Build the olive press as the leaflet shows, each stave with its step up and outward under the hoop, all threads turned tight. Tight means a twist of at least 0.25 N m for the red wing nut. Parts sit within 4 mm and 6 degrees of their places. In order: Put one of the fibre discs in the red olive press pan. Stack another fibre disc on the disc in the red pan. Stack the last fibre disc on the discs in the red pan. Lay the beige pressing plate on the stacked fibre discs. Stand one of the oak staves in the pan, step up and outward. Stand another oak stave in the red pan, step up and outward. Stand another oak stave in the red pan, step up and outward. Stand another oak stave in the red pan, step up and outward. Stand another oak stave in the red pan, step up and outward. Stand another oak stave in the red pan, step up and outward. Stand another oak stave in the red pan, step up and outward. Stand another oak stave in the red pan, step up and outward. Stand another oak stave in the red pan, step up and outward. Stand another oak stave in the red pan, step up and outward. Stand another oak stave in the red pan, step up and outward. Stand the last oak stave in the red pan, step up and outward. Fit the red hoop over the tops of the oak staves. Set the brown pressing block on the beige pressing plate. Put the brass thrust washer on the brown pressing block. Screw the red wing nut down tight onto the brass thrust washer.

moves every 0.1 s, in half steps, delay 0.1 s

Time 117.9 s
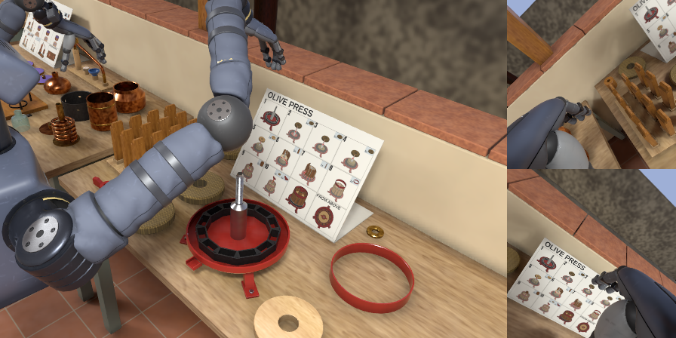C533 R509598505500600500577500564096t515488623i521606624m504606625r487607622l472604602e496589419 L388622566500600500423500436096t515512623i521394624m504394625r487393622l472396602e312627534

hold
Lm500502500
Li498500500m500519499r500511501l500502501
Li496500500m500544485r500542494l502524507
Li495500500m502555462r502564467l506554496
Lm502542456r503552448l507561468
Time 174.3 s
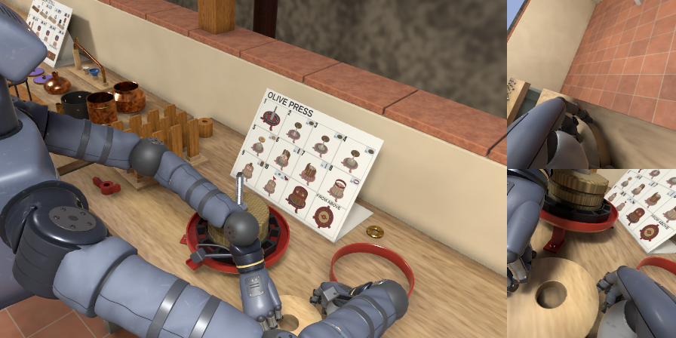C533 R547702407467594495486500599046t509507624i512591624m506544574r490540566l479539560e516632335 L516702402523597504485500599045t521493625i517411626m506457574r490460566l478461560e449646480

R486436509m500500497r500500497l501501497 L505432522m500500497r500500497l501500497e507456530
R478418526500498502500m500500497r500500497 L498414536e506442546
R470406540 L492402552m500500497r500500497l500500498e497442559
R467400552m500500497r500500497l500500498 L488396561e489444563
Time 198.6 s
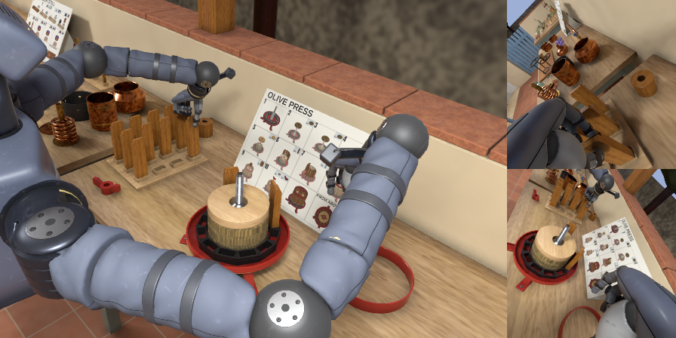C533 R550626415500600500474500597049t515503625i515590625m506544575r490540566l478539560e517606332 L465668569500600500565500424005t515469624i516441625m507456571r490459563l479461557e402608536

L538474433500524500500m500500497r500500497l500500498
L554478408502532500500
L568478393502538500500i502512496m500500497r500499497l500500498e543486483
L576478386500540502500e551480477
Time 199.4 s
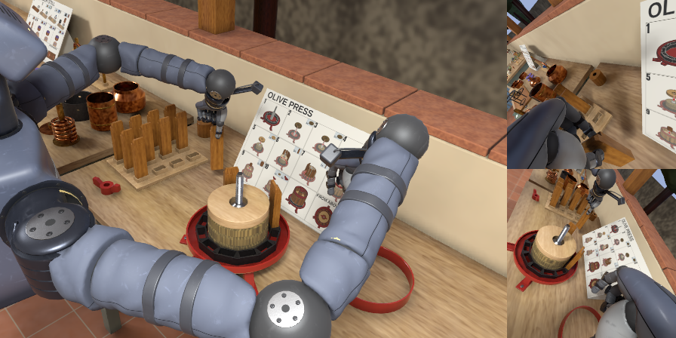C533 R550627415500600500474500597049t515503625i515590625m506544575r490540566l478539560e517606332 L488658532500600501524502403005t515468624i516441625m507456565r490459557l478460552e417601529

L566474384500540500500e560482454
L560474381500540500500e556482451
L553476379499540498500
L540484390499536498500
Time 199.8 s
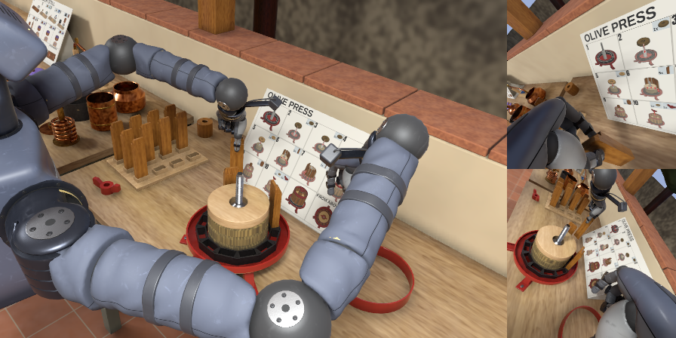C533 R550626415500600500474500597049t515503625i515590625m506544575r490540566l478539560e517606332 L503652507499600502495502400006t515469624i516441625m507455564r490458556l478459551e430598519

L527492408500528500500
L514506438500518500500
L506514466
L501512488
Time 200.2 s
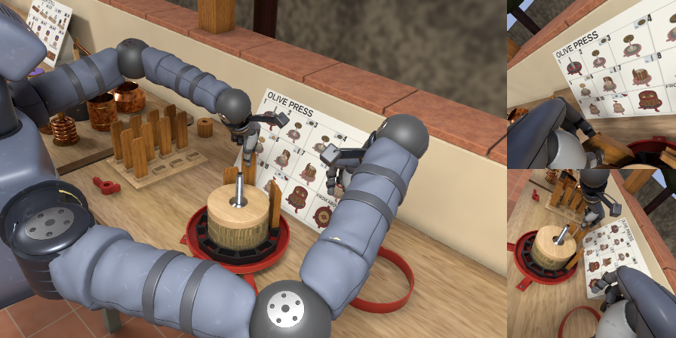C533 R550626414500600500474500597049t515503625i515590625m506544575r490540566l478539560e517606332 L509651487500600502474502404006t515469624i516441625m507455564r490458556l478459551e438597511

hold
hold
L498500500500502500500
hold
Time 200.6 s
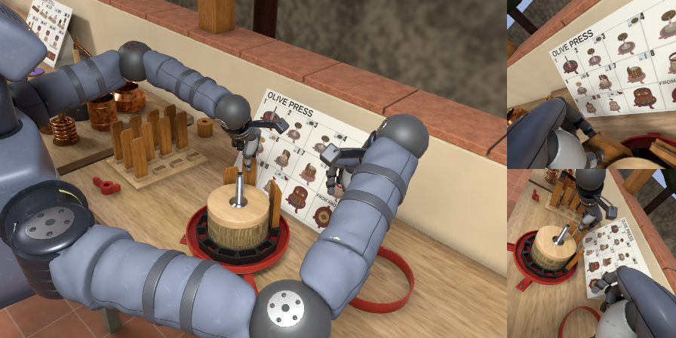C533 R550626415500600500474500597049t515503625i515590625m506544575r490540566l478539560e517606332 L509653485501600502473502404006t515469624i516441625m507455564r490458556l478459551e439598510

hold
L500502500500498500500
L500506498502498499500
L500514498
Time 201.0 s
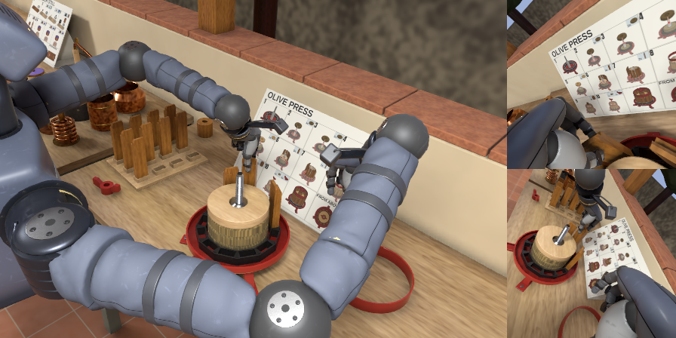C533 R550626415500600500474500597049t515503625i515590625m506544575r490540566l478539560e517606332 L509653485501600502473502404006t515469624i516441625m507455564r490458556l478459551e439598510

L500522500e502504499
L500516500
hold
L498500500
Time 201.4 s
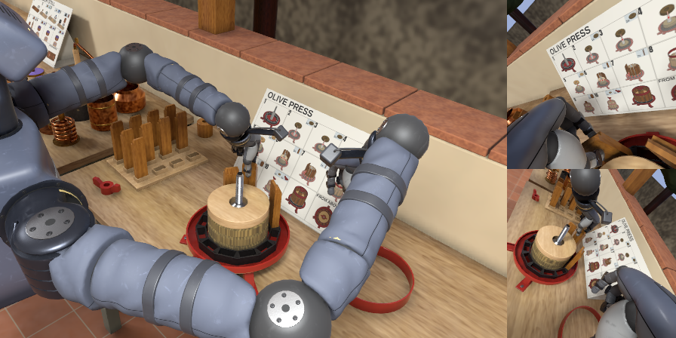C533 R550626415500600500474500597049t515503625i515590625m506544575r490540566l478539560e517606332 L509656485501600503473503404006t515469624i516441625m507455564r490458556l478459551e440599510

hold
L500502502t501491498i501509497m500500499r500499500l500499500
L500516502t500497499i500503499m500500499
L500528500t500501500i500499500m500500501r500501500l500501500
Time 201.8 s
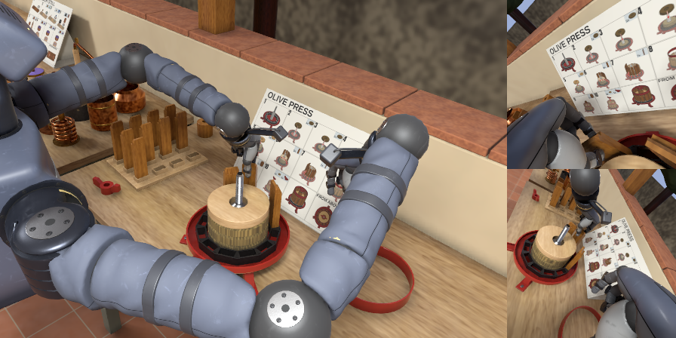C533 R550626415500600500474500597049t515503625i515590625m506544575r490540566l478539560e517606332 L509657485501600503473503404006t515469624i516441625m507455563r490458556l478459551e440599510

L500510500t500502500i500498500m500500501r500501500l500501500
L500480500t500503500i500497500
L498452500t500504500i500496500
L493442503500498500500t500511500i499487500m500500502r500500503l501501503
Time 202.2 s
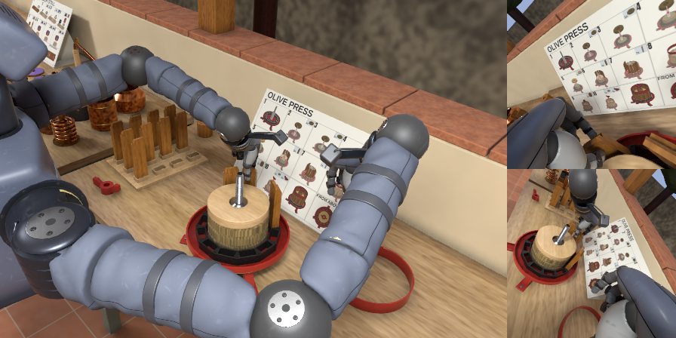C533 R550626415500600500474500597049t515503625i515590625m506544575r490540566l478539560e517606332 L509658485501600503473503404009t515471624i516438625m507455564r490458556l478459551e440600510

L479448520500492500500t500518500i499480500m500503505r500501503
L458462540500484500500i500482500m499500506r500501507l501501506e466458525
L436474563500476500500i500489500m499500506e445432532
L416484579500470500500t500504500m500500505e428422537
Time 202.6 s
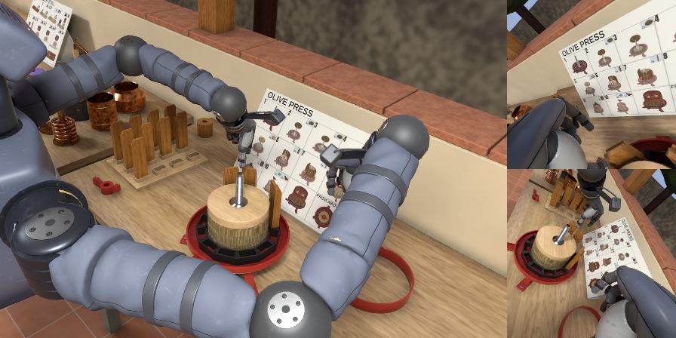C533 R550627414500600500474500597049t515503625i515590625m506544575r490540566l478539560e517606332 L505648489501600503479503402033t515487625i515420626m507457568r491459560l479461555e435594513

L405494589498468501500m500501504r500500502l500500502e420448545
L405502591498466501500r500500502l500500502e418464545
L405510591498466501500e418480543
L405514589500466502500e416498544
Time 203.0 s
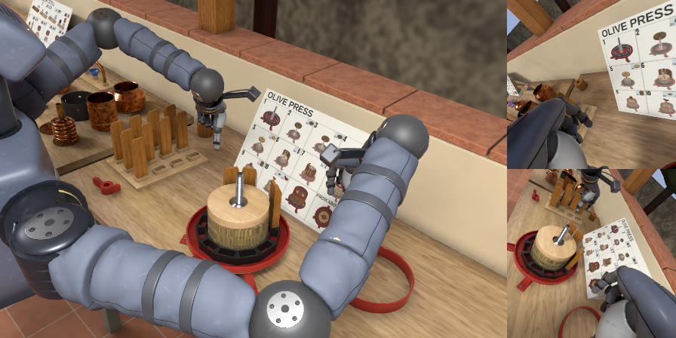C533 R550626415500600500474500597049t515503625i515590625m506544575r490540566l478539560e517606332 L486646507501600502502502400040t515491625i515416626m506457574r491460565l479461559e419582522

L405518589500466502500e416514544
L405522589500466500500e412520541
L405522589500468500500e412522535
L405522589500468500500e411524529
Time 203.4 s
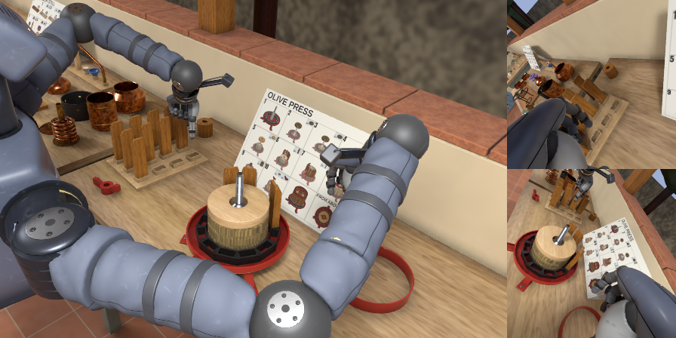C533 R550626415500600500474500597049t515503625i515590625m506544575r490540566l478539560e517606332 L466650526500600502527501404040t515491625i515416626m506457574r491460565l479461559e400583531

L405520589498468501500e411526522
L406520587498468501500e412526517
L408520586500468500500e420526510
L416520581502470500500e426532508
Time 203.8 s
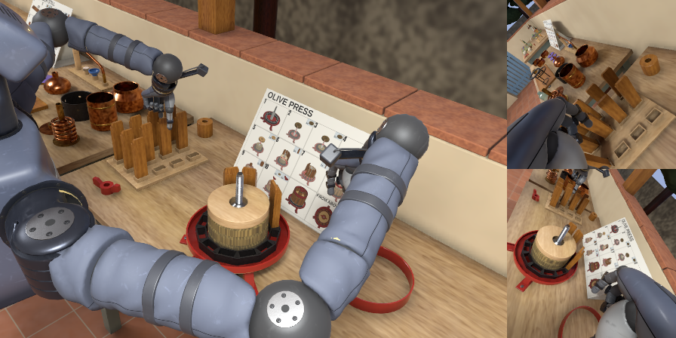C533 R550626415500600500474500597049t515503625i515590625m506544575r490540566l478539560e517606332 L445654545500600500549500413040t515491625i515416626m506457574r491460565l479461559e381589536

L432520564500474500500e441532505
L450520546500482500500
L474520525501490502500
L490520508
